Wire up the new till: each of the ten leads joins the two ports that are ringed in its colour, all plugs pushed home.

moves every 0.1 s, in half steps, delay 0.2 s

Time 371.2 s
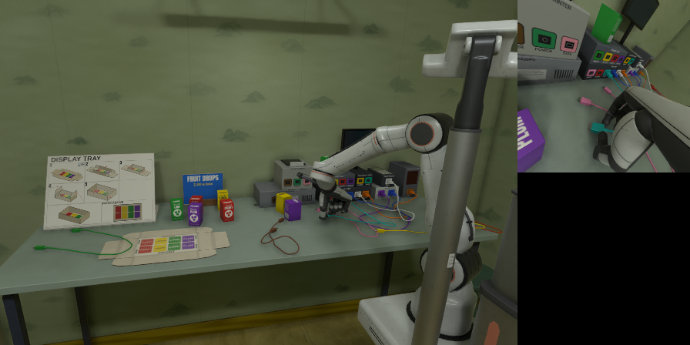C515 R573638566496599511570495571005t524547654i525585657m509562593r486558583l469558575e610526458

Rt500497500
Rt500498500m500500504r500499503l501498503
Ri500501500m500500508r500499506l501498504
Rm500500509r500499505l500499503
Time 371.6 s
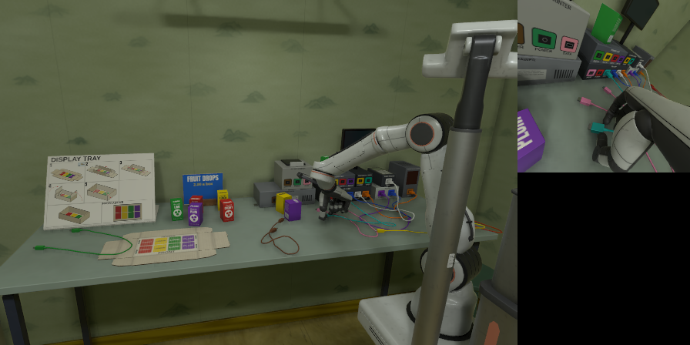C515 R573638566496599511570495571010t524544654i525589657m509562594r486558583l469558575e610526458

Rm500500507l500500502
R502498499500498500500t500500501r500500503l500500502
R500498500496492495500m500500502l501500502
R500498503493488490500r500500503l501500502
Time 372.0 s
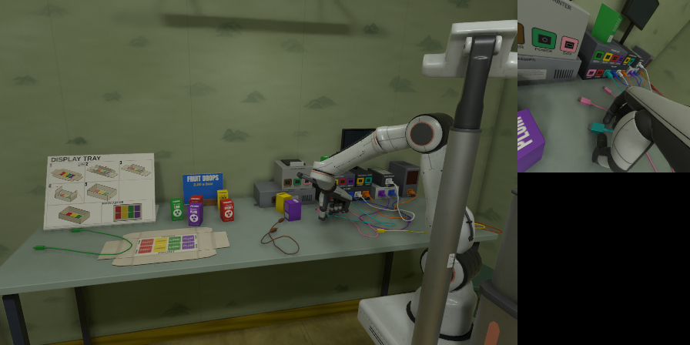C515 R573638566496599511570495571012t524543654i525590657m509561603r486557588l469557579e610526458

R500498503494490492500r500500503l501500502
Rl500500502
Rr500500502l500500502
Rl500499502
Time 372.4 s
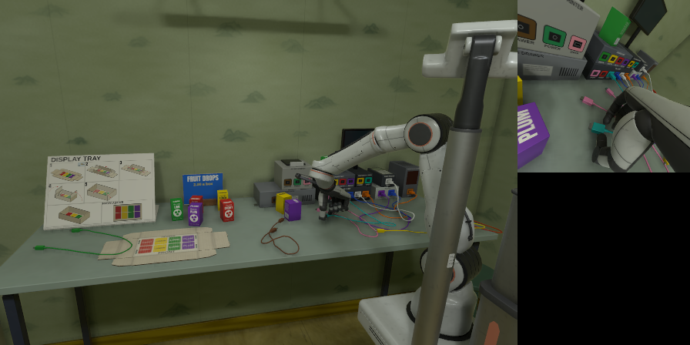C515 R573638566499600508566495575012t524543655i525590657m509561605r486557591l470556581e609527459

Rt500503500i500497500
Rt500505500i500495500
hold
Rt500503500i501495500
Rt500498499i500499499
